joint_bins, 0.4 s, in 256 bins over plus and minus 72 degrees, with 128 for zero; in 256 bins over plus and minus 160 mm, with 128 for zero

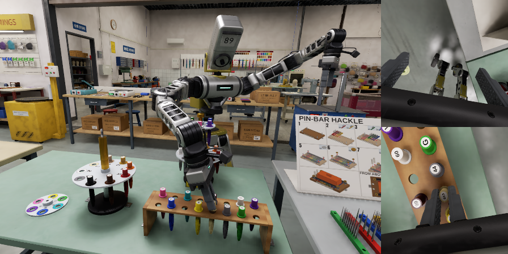R joints 81 51 -90 43 -73 68 127, 585 -449 126, 26 22 -94, 66 -75 0, 13. L joints 130 40 -110 68 -65 108 -139, 490 290 440, 0 0 -100, 23 -97 0, 110. Torso joints 410. Base. Camera 965 -772 477, -81 52 -26, 54 84 2

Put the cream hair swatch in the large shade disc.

146 135 129 139 123 145 137 29 128 128 128 128 128 128 128 255 128 128 128 128
